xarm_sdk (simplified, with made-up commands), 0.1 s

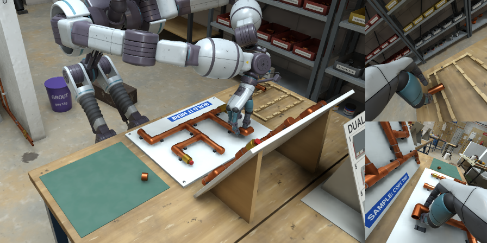R 846 100 849, 22 0 -97, -8 -100 -2, 8, tips 22 39 153, 24 79 154, 9 56 79. L 635 457 874, 0 0 -100, 6 -100 0, 15, tips 22 -33 153, 23 -83 155, 9 -54 93. Base. Camera 1481 -784 1607, -61 55 -57, 65 76 4
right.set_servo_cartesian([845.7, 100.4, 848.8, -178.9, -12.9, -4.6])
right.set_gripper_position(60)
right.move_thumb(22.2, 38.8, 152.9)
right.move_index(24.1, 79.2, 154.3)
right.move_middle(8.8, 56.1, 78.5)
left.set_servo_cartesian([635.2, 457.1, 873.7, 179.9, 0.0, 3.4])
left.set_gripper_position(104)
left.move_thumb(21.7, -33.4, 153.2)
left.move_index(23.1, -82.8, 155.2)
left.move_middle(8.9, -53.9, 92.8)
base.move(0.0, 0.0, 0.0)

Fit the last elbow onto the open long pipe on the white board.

right.set_servo_cartesian([846.4, 99.9, 842.6, -178.7, -13.0, -4.4])
right.set_gripper_position(0)
right.move_thumb(24.6, 55.7, 147.9)
right.move_index(26.3, 63.4, 149.3)
right.move_middle(8.8, 55.6, 78.9)
left.set_servo_cartesian([635.3, 456.6, 874.6, 179.9, 0.0, 3.4])
left.set_gripper_position(100)
left.move_thumb(21.5, -33.4, 153.2)
left.move_index(23.1, -82.7, 155.1)
left.move_middle(8.9, -53.7, 92.6)
base.move(0.1, 0.1, 0.0)
